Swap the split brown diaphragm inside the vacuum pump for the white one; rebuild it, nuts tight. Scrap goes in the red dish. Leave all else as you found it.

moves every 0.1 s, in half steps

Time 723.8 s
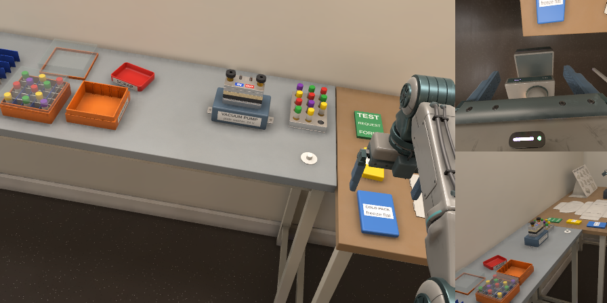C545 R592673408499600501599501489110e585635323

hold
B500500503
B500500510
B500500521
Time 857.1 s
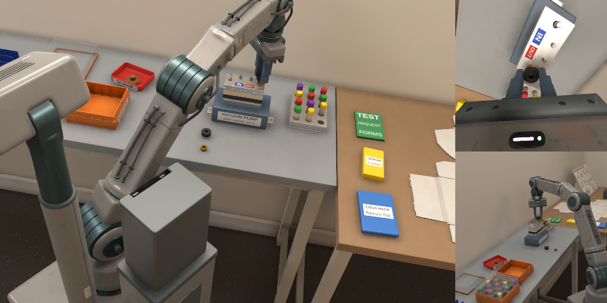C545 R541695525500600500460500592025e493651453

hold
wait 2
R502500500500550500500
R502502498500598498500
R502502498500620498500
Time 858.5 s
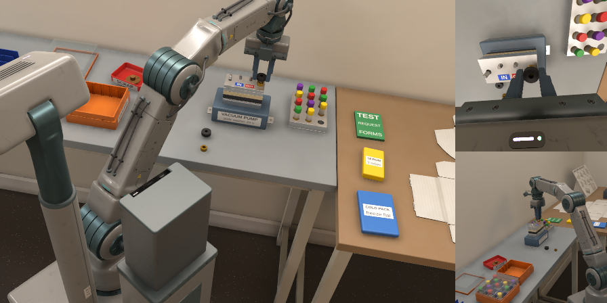C545 R541695525499600501597501474025e486649458

R502502498498622498500
R502502498498624498500
R500502498498624498500
R500502498498622498500
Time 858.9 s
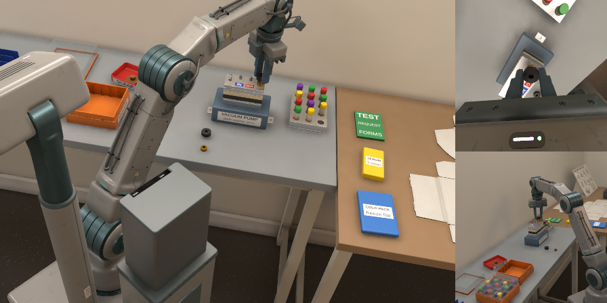C545 R541695525499600501540501408025e484649460

R502502498498622498500
R502502498498622498500
R502502498498622498500e493502509
R502502498498622498500
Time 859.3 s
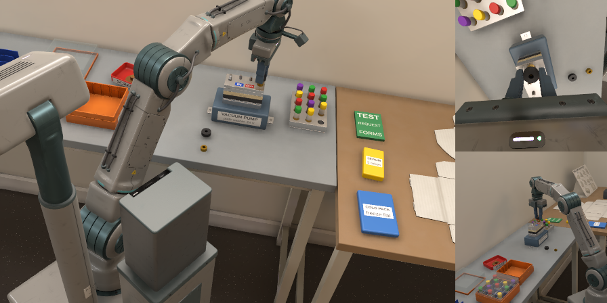C545 R541695525500600501454501411025e481650462

R500502498498624498500
R500502498498624498500
R500502498498622498500
R502502498498622498500
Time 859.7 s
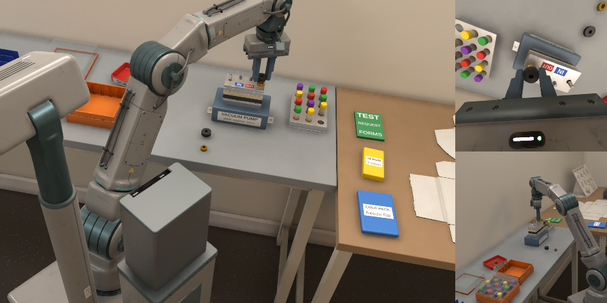C545 R541695525500600501404500471025e479650465

R502502498498614498508
R502502498500572498500
R502502500500520498510
R502502500500456500508
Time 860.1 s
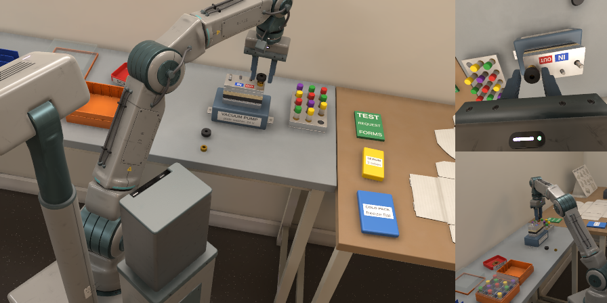C545 R542696524500600500402500519034e477651466

R498500500498406502500
R500498498500382500500
R500500500500378500500
R498500500500376502500e516496484
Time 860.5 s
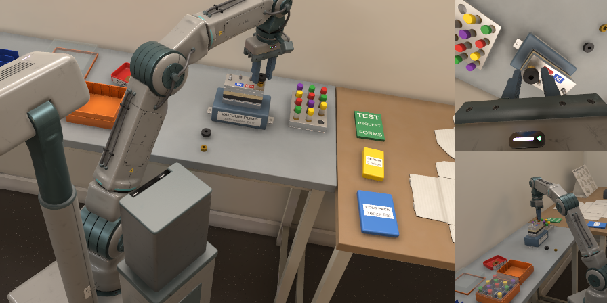C545 R541696524500600500421500439034e479650464

R500500502500376502500
R502498500500378502500
R500500500500378500500
R500500500500378502500
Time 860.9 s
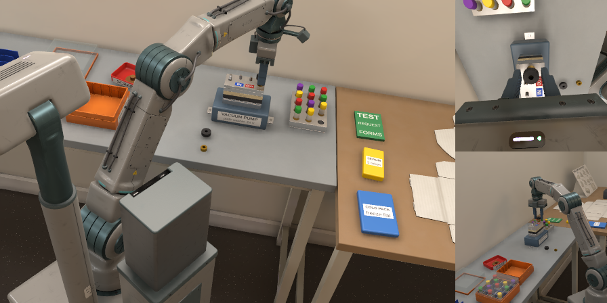C545 R541696524500600500499500400034e482650461

R498498500500378502500
R500500500500378500500
R500500500500378500500
R500500498500378502500
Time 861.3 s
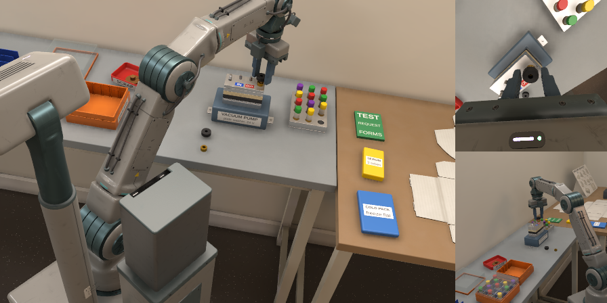C545 R541696524500600500569500428034e484649459

R500500500498378502500
R500500500500378500500e517500486
R498500500500378500500
R500498498500378500500
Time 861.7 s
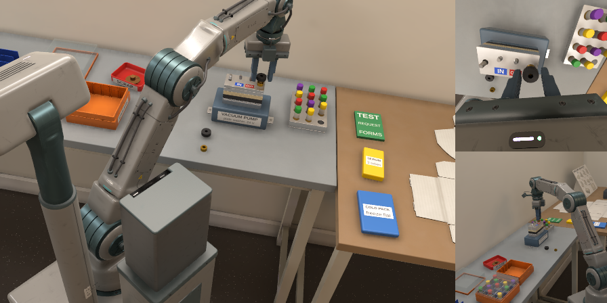C545 R541696524500600500598500520034e487649457

R500498500500378502500
R500500500500378502500
R502500500500378500500
R498500500500378500500
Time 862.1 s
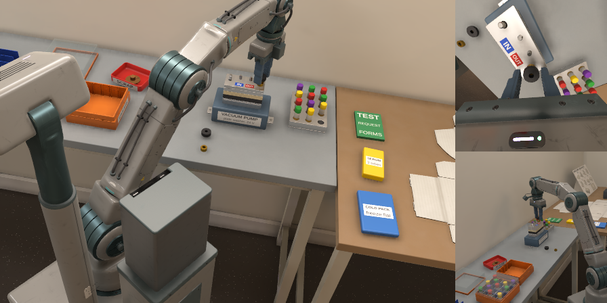C545 R541695524500600500545500589034e489650455

R500500500500378502500
R500500500500378502500
R500500500500386500495e519504488
R500498500500426500500
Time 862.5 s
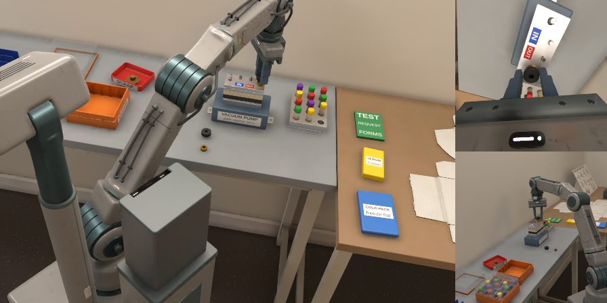C545 R541696525500600500464500593029e492650453

hold
R500500500500496500500
R498500500500508500492
R498500500500550500500
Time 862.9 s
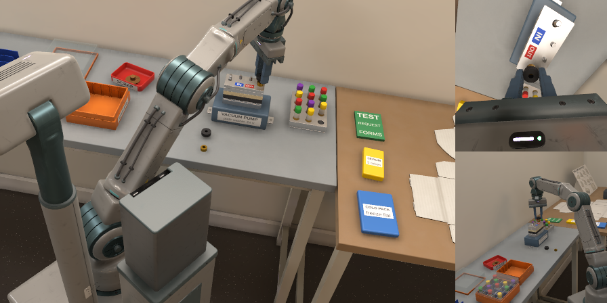C545 R541695525500600500465500594026e493651453

R500500498500596500500
R500500498500618498500
R500500498500622498493
R500500498500622498504
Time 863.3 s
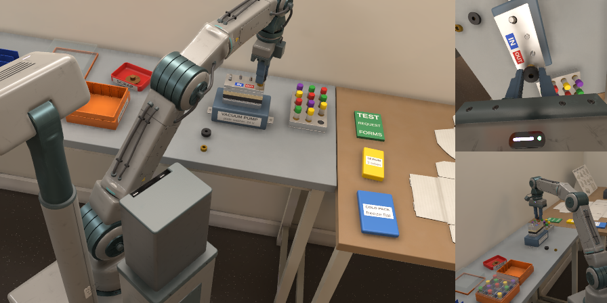C545 R541696525500600500547500588025e490650454

R500500498500622500500
R500500500500624500500
R500500500500624498500
R500500500500622498500
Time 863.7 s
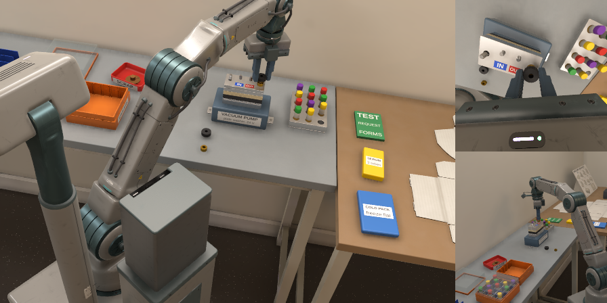C545 R541696525500600500598500518025e487650457

R500500500500622498500
R502500500500622498500e493500507
R502500500498622498500
R502500500500622498500
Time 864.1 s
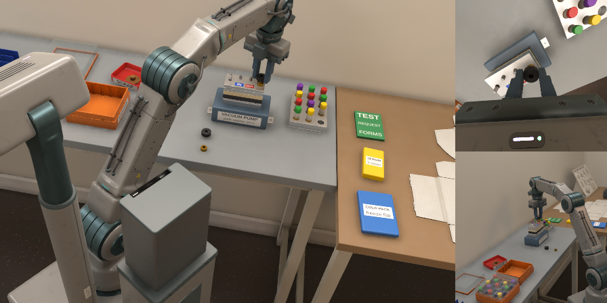C545 R541696525499600500576501435025e485650459

R502500500500622498500
R502500500500622498500
R502500500498622496500
R502500500498624496500
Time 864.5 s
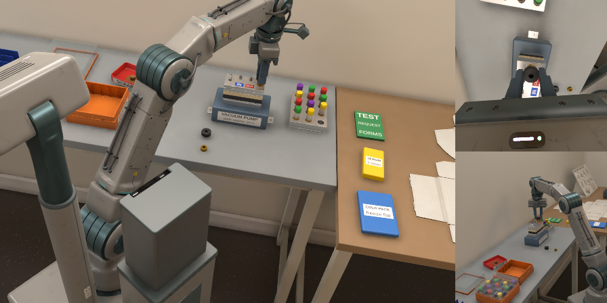C545 R541696525500600500497500400025e482650461

R502500498498624498500
R502500498498622498500
R502500498498622498500e493500509
R502500498498622498500
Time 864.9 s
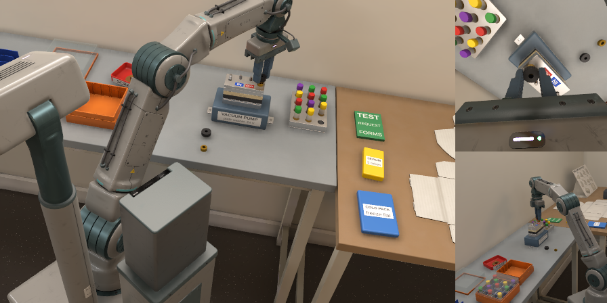C545 R541696525500600500420500440025e480650463

R502500498500622498500
R502500498498622498500
R502500498498616498508
R502500498498574498500
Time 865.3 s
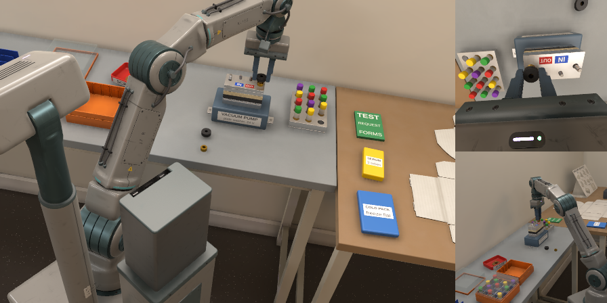C545 R541696525500600500401499513025e478651466

R502500498500528498500
hold
hold
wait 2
R502500498498450500510
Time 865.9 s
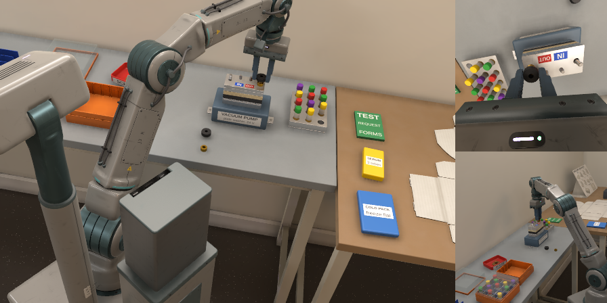C545 R541696525500600500403500525026e477651466

R500500496498400500508
R500500496500376502500
R498500500500376502500
R500500502500378502500
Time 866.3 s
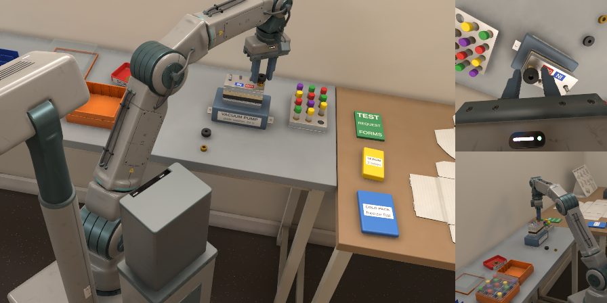C545 R541696524500600500414500448034e479650464

R500500500500378502500
R500500498500378500500
R500500500500376500500e516498484
R498500502500376502500
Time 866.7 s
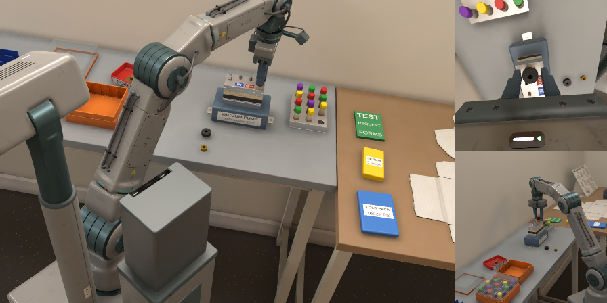C545 R541696524501600500476500403034e482649461

R502500500500378502500
R500500500500378502500
R498500500500378502500
R500500500500378500500
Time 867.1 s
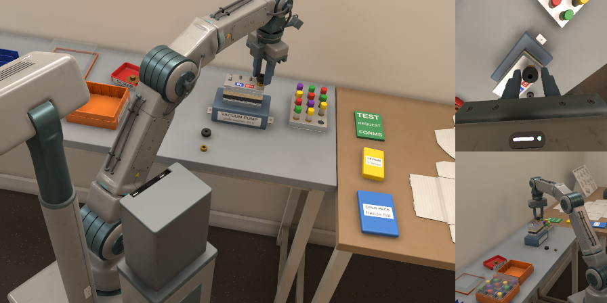C545 R541696524500600500570500428034e484649459

R500498500500378500500
R500498498498378500500
R500500498498378502500
R500500500500378502500
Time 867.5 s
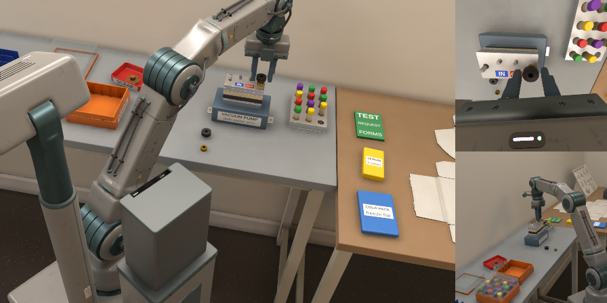C545 R541696524500600499600500509034e487649457

R500500500500378502500
R500500500500378500500e517500486
R500500500500378500500
R500500500500378502500
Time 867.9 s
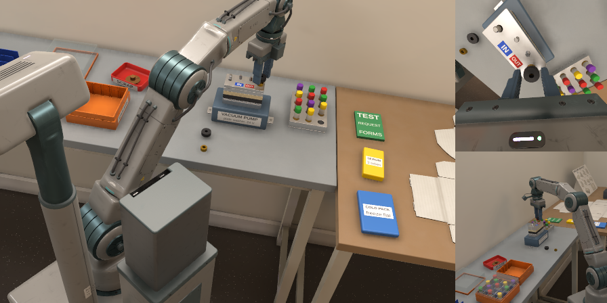C545 R541696524500600500564500577034e490650455

R498500502500378502500
R500500500500378502500
R500500498500386502495
R500500500500428500500
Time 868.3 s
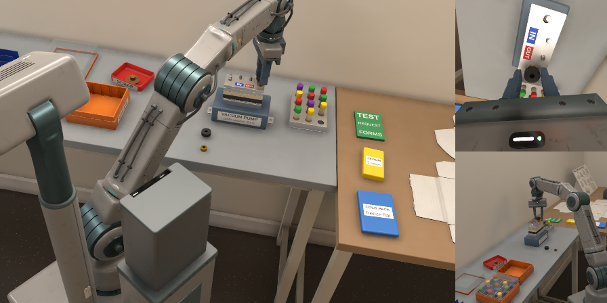C545 R541696524500600500481500598032e492650453

R500500500500480500492
R500500500500544500500
R502500498500596500500
R500500498500620498500
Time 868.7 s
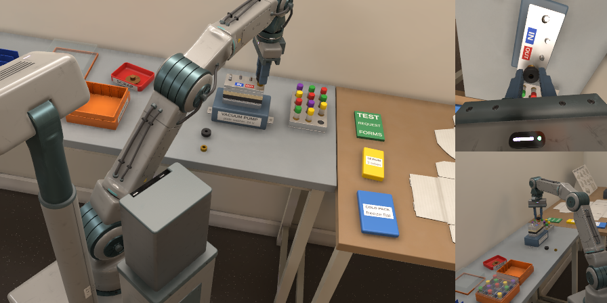C545 R541696525500600500493500600025e492650454

R500500498500624498493
R500500498500624498504e491498505
R500500498500624498500
R502500498500624498500
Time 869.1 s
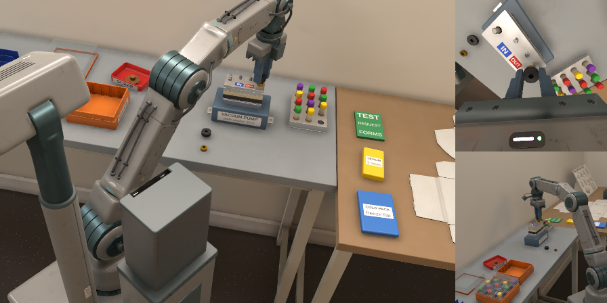C545 R541696525500600500573500568025e489650455

R502500498498624498500
R502500498498624498500
R502500498500622498500
R502500498500622498500
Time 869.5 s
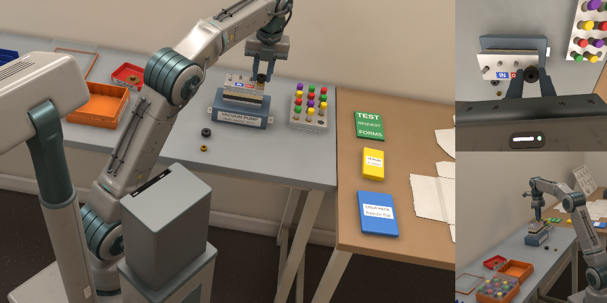C545 R541696525500600500600500496025e486649458

R502500498498622498500
R502500498498624498500
R502500498498624498500
R502500498498622496500e491498505
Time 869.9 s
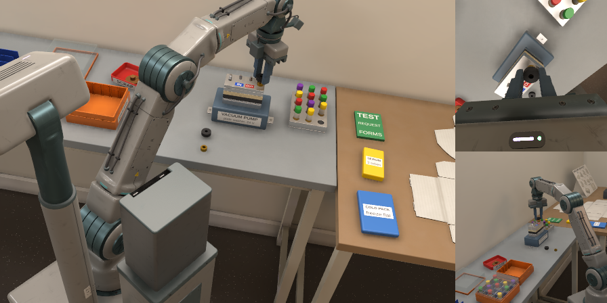C545 R541696525499600501550501413025e483650460

R502500498498622496500
R502500498498622498500
R502500498498622498500
R502500498498622498500
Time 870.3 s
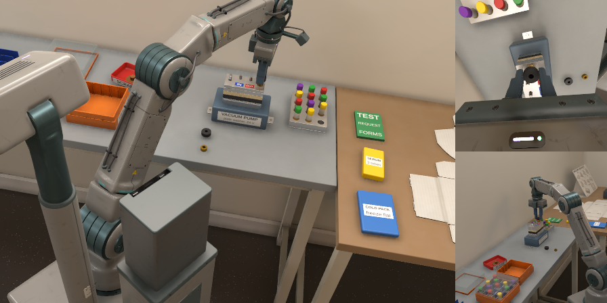C545 R541696525500600501464501407025e481649462

R502500498498624498500
R502500498498624498500
R502500498498622498500
R502500498498622498500
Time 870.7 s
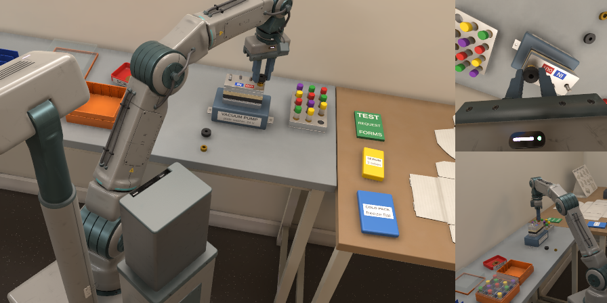C545 R541696525500600501405500470025e479650465

R502500498498614498508
R502500498498574498500
R502500498498520498510
R502500498500454498508
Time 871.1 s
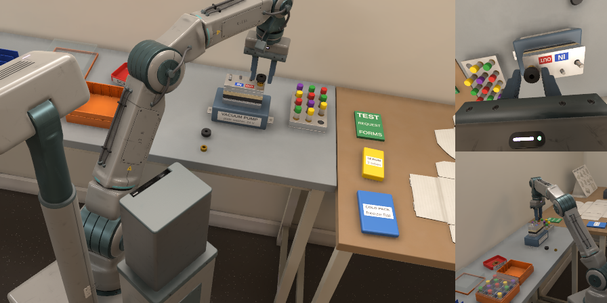C545 R542696524500600500403500523035e477651467

R498500500500404500500
R498500500500382502500e516496482
R500500500500378502500
R502498500500378502500
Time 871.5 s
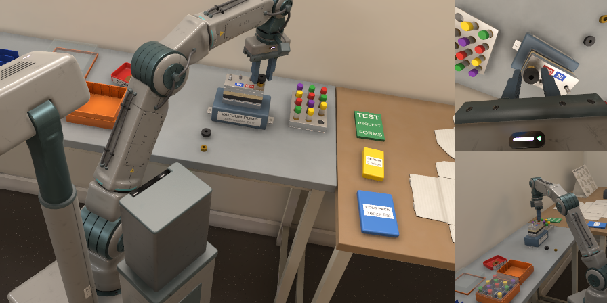C545 R541696524500600500415500448034e480650463

R500498500500378500500
R500500500500378500500
R498500498500378502500
R500500500498378502500
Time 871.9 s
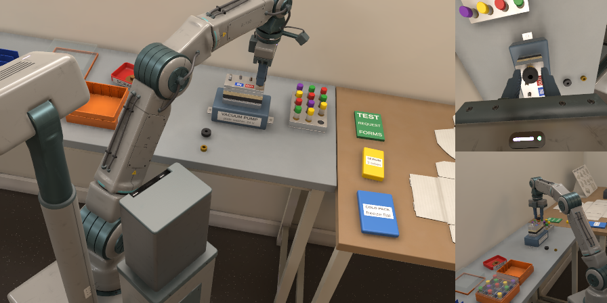C545 R541696524500600500487500401034e482649461

R500500500498378502500
R500500500500378502500
R500500500500378502500
R500500500500378500500
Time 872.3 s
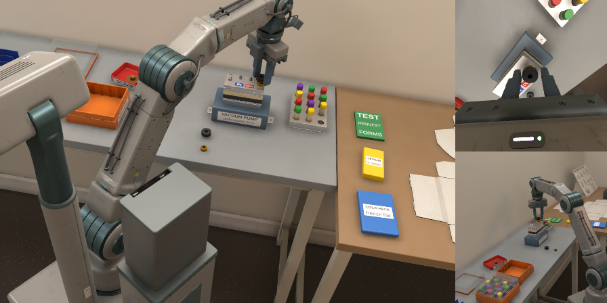C545 R541696524500600500569500428034e484649459

R498500500500378500500e516500484
R500500500500378502500
R502498498500378502500
R500500500500378502500
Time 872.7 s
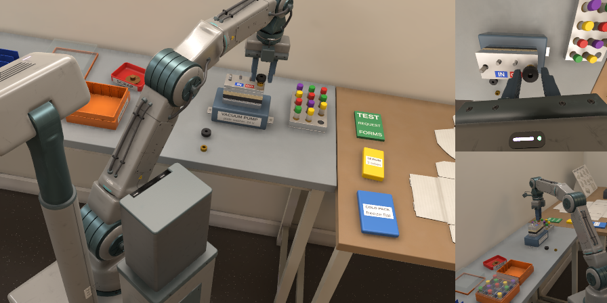C545 R541696524500600500600500509034e487650457

R498500500500378500500
R500500500500378500500
R500500500500378502500
R500500500500378502500
